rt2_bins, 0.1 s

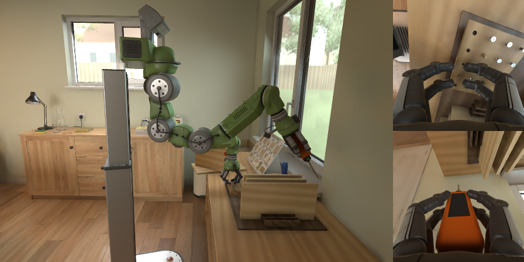R 582 -420 1115, 54 -19 -82, 34 94 0, 28, tips 18 -21 144, 18 23 145, -18 27 146, -18 -24 145. L 500 29 783, -1 -3 -100, 100 1 -1, 15, tips 18 16 130, 18 -15 131, -18 -15 130, -18 15 130. Base. Camera -29 -1131 1362, 25 95 -20, 97 -26 1

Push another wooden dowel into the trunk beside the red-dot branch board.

0 128 128 128 128 128 128 227 128 128 128 128 128 128 128 128 128 128 128 128 128 128 126 128 128 128 225 128 128 128 128 128 128 128 128 128 128 128 128 128 128 128
